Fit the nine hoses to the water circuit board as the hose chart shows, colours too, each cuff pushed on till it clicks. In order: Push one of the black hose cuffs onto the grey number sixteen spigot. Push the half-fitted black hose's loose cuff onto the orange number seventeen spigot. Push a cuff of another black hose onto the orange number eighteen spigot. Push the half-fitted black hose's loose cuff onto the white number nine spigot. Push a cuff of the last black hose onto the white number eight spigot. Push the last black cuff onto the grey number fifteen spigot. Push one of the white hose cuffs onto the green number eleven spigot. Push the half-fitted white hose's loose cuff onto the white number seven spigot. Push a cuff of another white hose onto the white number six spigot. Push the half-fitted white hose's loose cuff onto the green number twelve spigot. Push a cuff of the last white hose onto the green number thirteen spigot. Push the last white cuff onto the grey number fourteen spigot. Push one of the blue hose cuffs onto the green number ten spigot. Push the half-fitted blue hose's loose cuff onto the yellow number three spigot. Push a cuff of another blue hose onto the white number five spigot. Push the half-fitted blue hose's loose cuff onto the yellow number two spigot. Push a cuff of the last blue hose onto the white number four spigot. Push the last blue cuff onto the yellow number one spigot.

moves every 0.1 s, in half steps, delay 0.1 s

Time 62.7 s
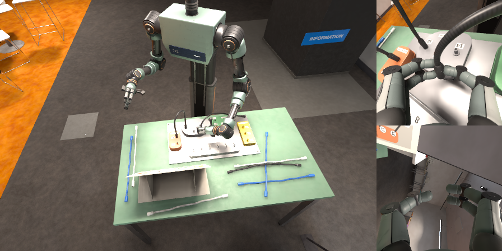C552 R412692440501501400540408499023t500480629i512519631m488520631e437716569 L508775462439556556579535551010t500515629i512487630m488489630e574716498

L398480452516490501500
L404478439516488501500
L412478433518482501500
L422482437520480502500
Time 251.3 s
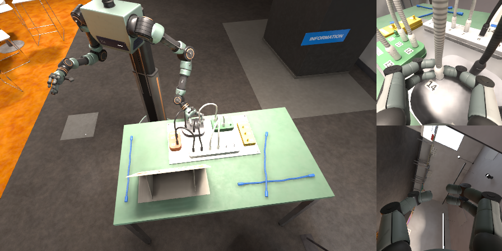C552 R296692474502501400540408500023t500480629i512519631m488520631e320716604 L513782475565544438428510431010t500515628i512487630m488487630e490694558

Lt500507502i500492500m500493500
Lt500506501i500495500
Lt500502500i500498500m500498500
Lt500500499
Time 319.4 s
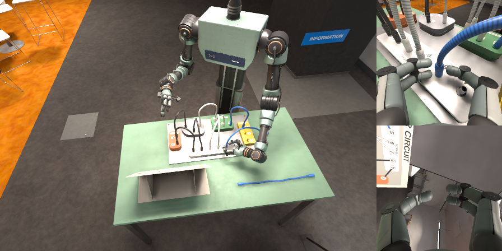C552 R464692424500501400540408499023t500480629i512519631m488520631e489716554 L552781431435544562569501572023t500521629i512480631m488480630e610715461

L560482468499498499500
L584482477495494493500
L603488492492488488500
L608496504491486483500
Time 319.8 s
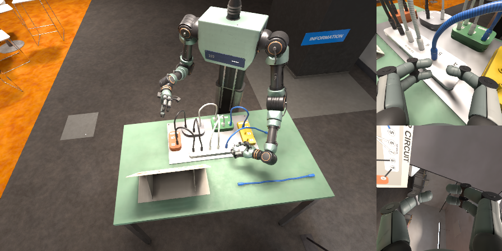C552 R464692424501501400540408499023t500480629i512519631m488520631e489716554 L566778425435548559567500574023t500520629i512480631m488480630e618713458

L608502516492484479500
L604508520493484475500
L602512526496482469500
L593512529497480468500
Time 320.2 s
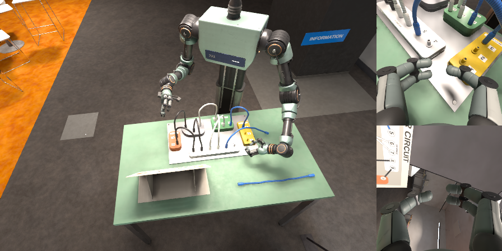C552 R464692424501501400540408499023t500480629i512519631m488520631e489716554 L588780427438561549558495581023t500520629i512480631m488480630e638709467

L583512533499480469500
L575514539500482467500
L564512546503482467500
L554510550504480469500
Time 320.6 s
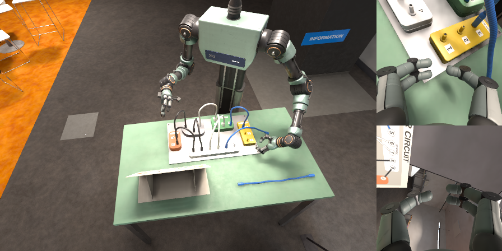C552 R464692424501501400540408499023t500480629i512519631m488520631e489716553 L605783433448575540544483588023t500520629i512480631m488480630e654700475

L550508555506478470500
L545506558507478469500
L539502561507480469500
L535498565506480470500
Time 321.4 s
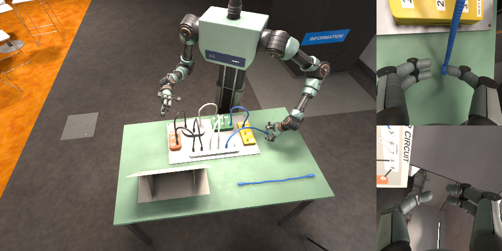C552 R464692424500501400540408499023t500480629i512519631m488520631e489716553 L623784457471589535506465594023t500520629i512480631m488480630e672682487

L515492528501492490500
L508494515500496494500
hold
hold
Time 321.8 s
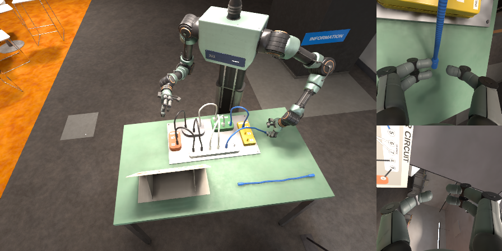C552 R464692424500501400540408499023t500480629i512519631m488520631e489716553 L626783461475591534499465594023t500520629i512480631m488480630e675675487

hold
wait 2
L497500500
hold
hold
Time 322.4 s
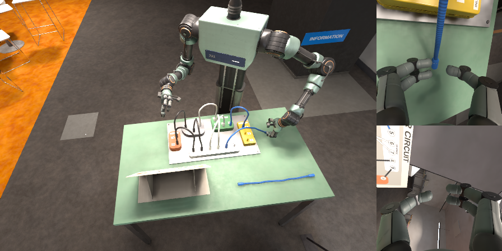C552 R464692424500501400540408499023t500480629i512519631m488520631e489716553 L625783461475591534499465594023t500520629i512480631m488480630e675676487

hold
L499512504499504504500t500502500i500499499m500498500
L499526507496508507500
L498536509496508510500i500499500
L498536509498508509500
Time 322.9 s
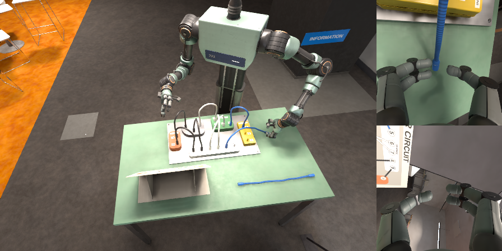C552 R464692424500501400540408499023t500480629i512519631m488520631e489717553 L625786462474590534502466594025t500522629i512479630m488479630e673679490

L496534507497506506500
L496528504
L497518503
L497512503
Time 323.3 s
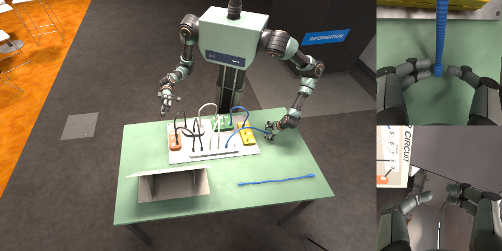C552 R464692424500501400540408499023t500480629i512519631m488520631e489716553 L625793463471590533507467594027t500522629i512479631m488478630e668686494

L499506504
hold
hold
Lt500494501i500505500m500504501
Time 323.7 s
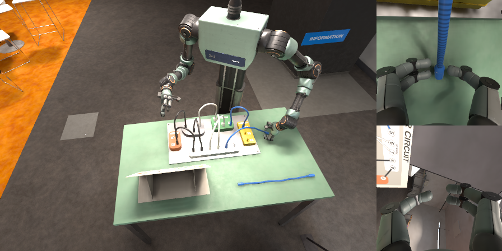C552 R464692424500501400540408499023t500480629i512519631m488520631e489716553 L624794463471590533507468594026t500522629i512479631m488479630e667687495

hold
Lt500495500i500505500
Lt500497500i500505500m500505500
Lt500498500i500505500m500505500
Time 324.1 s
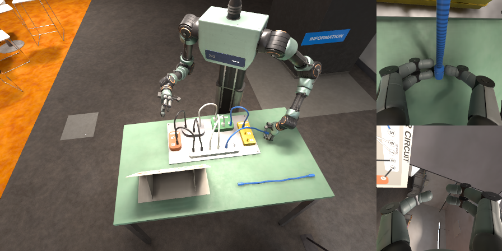C552 R464692424500501400540408499023t500480629i512519631m488520631e489716553 L624794463471590533508468594017t500517630i512484631m488482631e667687495

Lt500498500i500505500m500505500
Lt500502500i500501500m500502500
Lt500496496i500504497m500503498
Lt500489493i500508495m500508496
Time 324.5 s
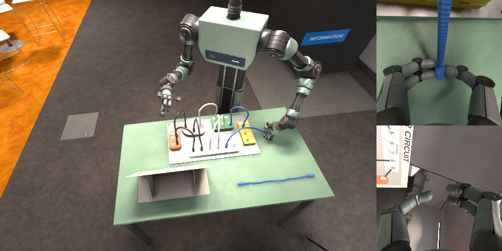C552 R464692424500501400540408499023t500480629i512519631m488520631e489716553 L624795463471590533507468594014t500517630i512487631m488486631e667687495

Lt500485490i500511493m500511494
L500494500t500487492
L501486499t500487493i500512494m500512494
L503474497
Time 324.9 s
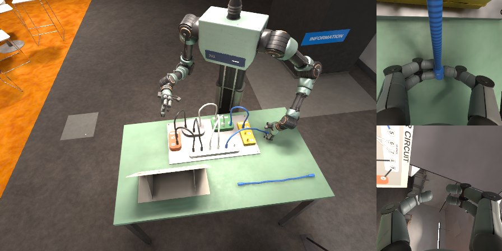C552 R464692424500501400540408499023t500480629i512519631m488520631e489717553 L624794463471590533507468594009t500514627i512488629m488487630e667687495

L506458497t500487493
L505450494i500513494m500512494
L504454496
L501468499
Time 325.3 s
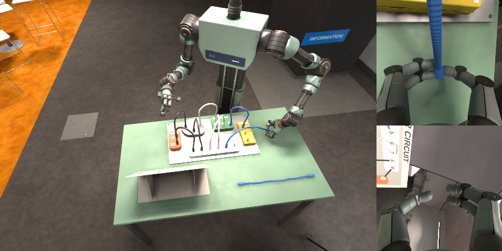C552 R464692424500501400540408499023t500480629i512519631m488520631e489716553 L626786462472590533507468594008t500513628i512488630m488487630e673679490

L500484500
hold
hold
hold
L486496498498500509500
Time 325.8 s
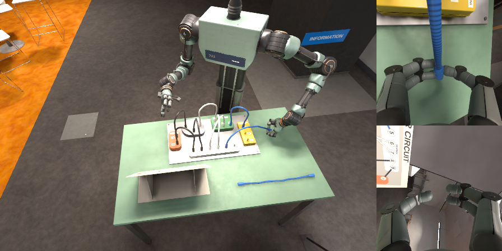C552 R464692424500501400540408499023t500480629i512519631m488520631e489716553 L626783461471590533507467594008t500514628i512489630m488487630e676674487

L470494494495500517500
L459492492494500524500
L450490492491500527500
L443486491490498532500
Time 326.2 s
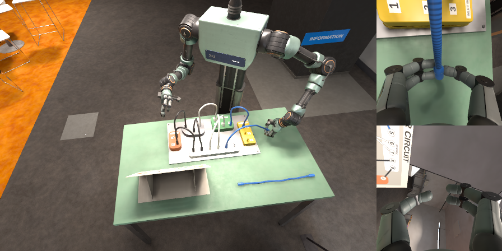C552 R464692424500501400540408499023t500480629i512519631m488520631e489716553 L621782460462587531511471595008t500514628i512489630m488487630e676675487

L437484491487498534500
L437482488486498536500
L437480488486498536500
L439478490486496536500
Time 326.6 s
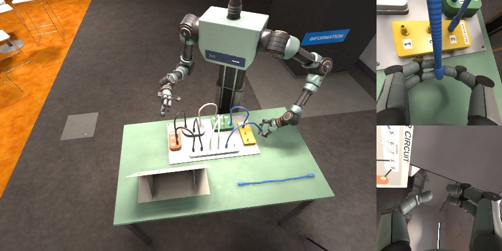C552 R464692424500501400540408499023t500480629i512519631m488520631e489716553 L608779458443578524515481597008t500514628i512489630m488487630e674678491

L442476492484496535500
L440474494483496536500
L442472498484496535500
L448474503486494530500
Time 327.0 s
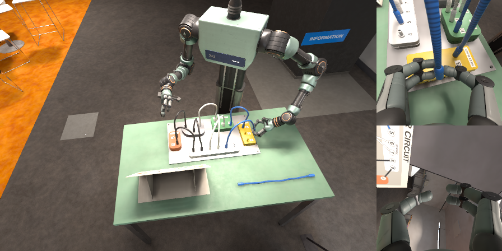C552 R464692424500501400540408499023t500480629i512519631m488520631e489716553 L596774456424564515516496599008t500514628i512489630m488487630e671682496

L455478507487494526500
L465482511488496522500
L474486511491498516500
L486492509
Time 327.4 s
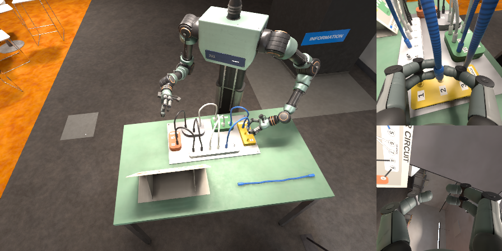C552 R464692424500501400540408499023t500480629i512519631m488520631e489716553 L586770457413549507512508599008t500514628i512489630m488487630e666686502

L494496503500500503500
L499498501
hold
hold
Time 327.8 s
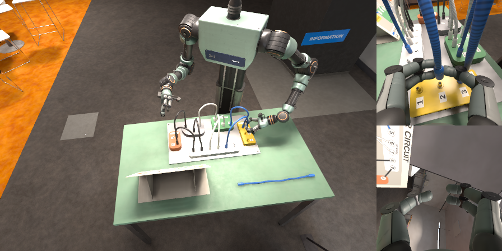C552 R464692424500501400540408499023t500480629i512519631m488520631e489716553 L584768457411546506511510599008t500514628i512489630m488487630e665687504

L500516503
L501532501
L501538501
L501532501
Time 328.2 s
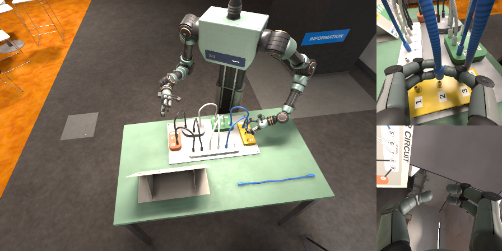C552 R464692424500501400540408499023t500480629i512519631m488520631e489717553 L584772458411546506511510599008t500514628i512489630m488487630e663689504

L501524501
L500518500
L499512501
L499512501
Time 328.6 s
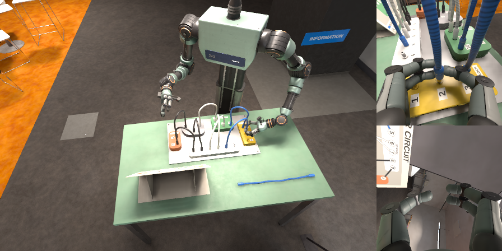C552 R464692424500501400540408499023t500480629i512519631m488520631e489716553 L584777458411546506511510599008t500514628i512489630m488487630e659693505

L500514500
L500516500
L500520503
L500522503
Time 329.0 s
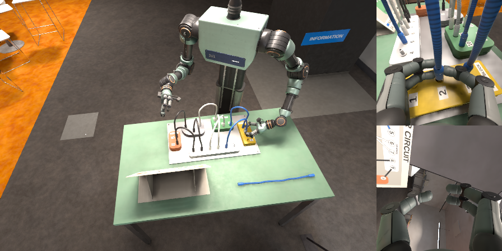C552 R464692424500501400540408499023t500480629i512519631m488520631e489716553 L584780457411546506511510599008t500513628i512488630m488487630e657696505

L500524503
L500524503
L500520503
hold
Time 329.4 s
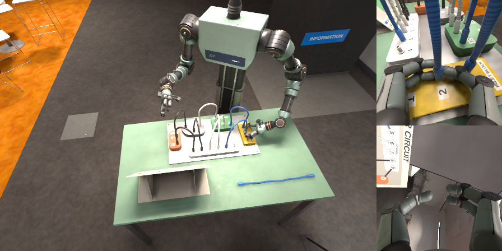C552 R464692424500501400540408499023t500480629i512519631m488520631e489716553 L584783457411546506512510599008t500513627i512488630m488487629e655698504

L501510501
L501502501
L500498503
L500494503
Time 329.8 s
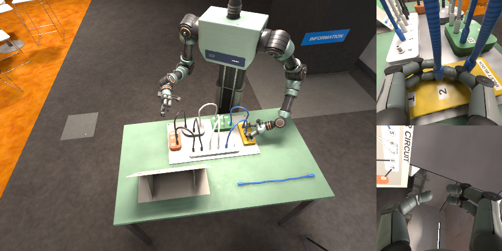C552 R464692424500501400540408499023t500480629i512519631m488520631e489717554 L584782457412546506512510599008t500513627i512489630m488487629e655697504

hold
hold
hold
Lt500488494i500511494m500511495
Lt500496498i500504497m500505498
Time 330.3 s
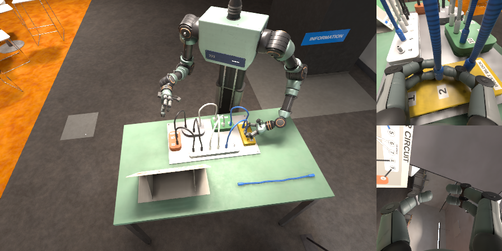C552 R464692424500501400540408499023t500480629i512519631m488520631e489717553 L585782457411546506511510599008t500513628i512488631m488487630e656697505

Lt500504501i500495499m500497500
Lt500507502i500492500m500494500
Lt500508502i500492500m500494500
Lm500495500
Lt500502500i500498500m500498500
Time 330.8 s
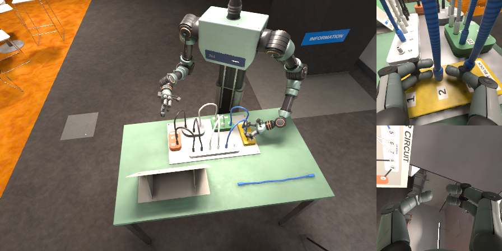C552 R464692424500501400540408499023t500480629i512519631m488520631e489716553 L584782458411546506511510599022t500520630i512481630m488481630e656697505

hold
Li500501500m500501500
hold
L507496501
L518492501
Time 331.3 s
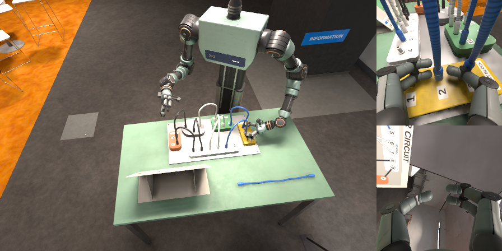C552 R464692424500501400540408499023t500480629i512519631m488520631e489716553 L584782458411546506512510599023t500521629i512480630m488480630e656697505

L532488497
L546482494499500501500
L546478485492506500500
L529478475482516502500
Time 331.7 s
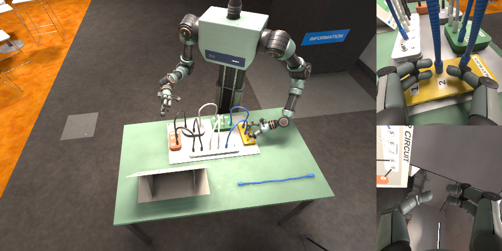C552 R464692424500501400540408499023t500480629i512519631m488520631e489716553 L590780457411546506512510599023t500521629i512481630m488481630e660693503

L504480466475522504500
L493480461469524504500
L489484462470524503500
L490484461469524501500
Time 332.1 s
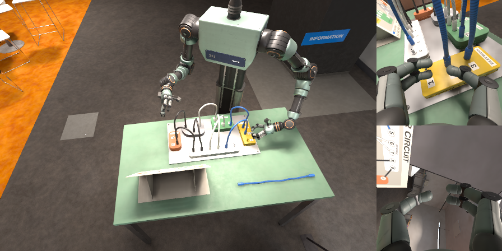C552 R464692424500501400540408499023t500480629i512519631m488520631e489716553 L594776451412545510524526594023t500521629i512481630m488481630e664691496

L490486464470524503500
L490488464470524503500
L489490462469524501500
L489492462469524501500
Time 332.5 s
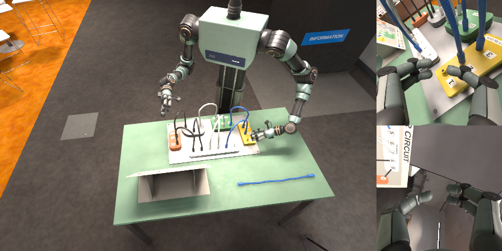C552 R464692424500501400540408499023t500480629i512519631m488520631e489716553 L591773443413547516538545581023t500521629i512481630m488481630e663693490

L489492462469524501500
L489494462469524501500
L488494459470524500500
L488494459469522498500
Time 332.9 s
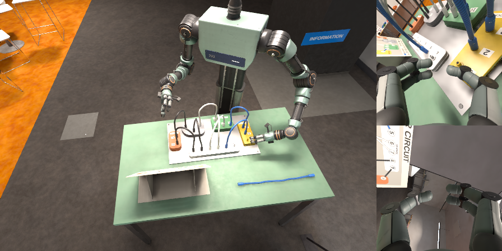C552 R464692424500501400540408499023t500480629i512519631m488520631e489716553 L589772435415550520550561561023t500521629i512481630m488481630e660696484

L487496461469522498500
L486496460469524498500
L484496458470524500500
L486496457469524498500
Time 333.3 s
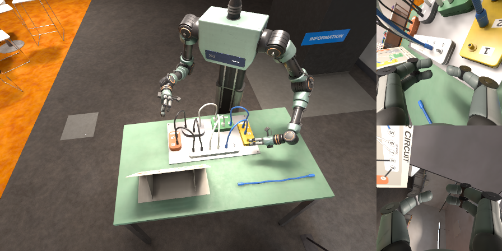C552 R464692424500501400540408499023t500480629i512519631m488520631e489716553 L587771426419555522559572537023t500521629i512481630m488481630e656699478

L484498458470522497500
L487498461473520497500
L487498469480516498500
L489496476484512499500
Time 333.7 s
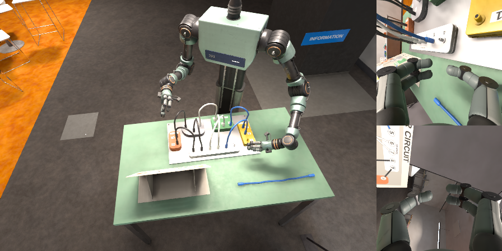C552 R464692424500501400540408499023t500480629i512519631m488520631e489716553 L584771417423560523563576512023t500521629i512481630m488481630e651703473

L494496486490508499500
hold
L500500500
L500500503499500499500
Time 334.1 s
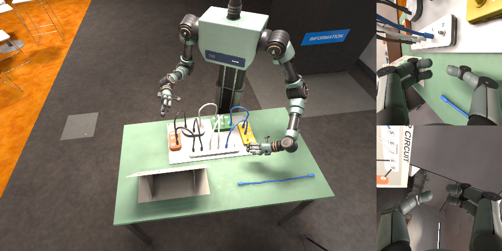C552 R464692424500501400540408499023t500480629i512519631m488520631e489716553 L582771413425562523564577502023t500521629i512481630m488481630e649704470

hold
hold
R500504503 L499502501
R500516503e500518500 L499516501e499518499
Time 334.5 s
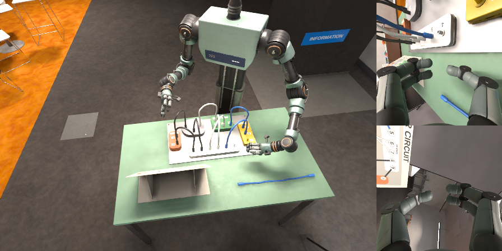C552 R464692424500501400540408499023t500480629i512519631m488520631e489716553 L582771413426563523565576502023t500521629i512481630m488481630e648704470

R500532503e499536501 L500532503e500536500
R500544503e497546500 L500544503e500546500
R500544503e500544500 L501544501e499544499
R500538503e497544500 L501538501e503542500
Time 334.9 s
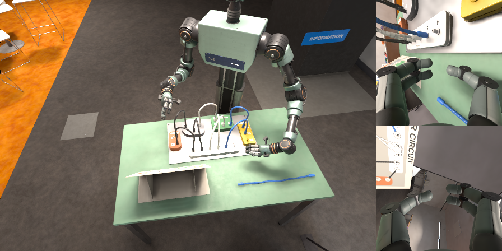C552 R464698424501501400540408499023t500480629i512519631m488520631e489722554 L582777413426563523565576502023t500521629i512481630m488481630e648710470

R500520503e497528500 L500518503e503526500
hold
L500498503
hold
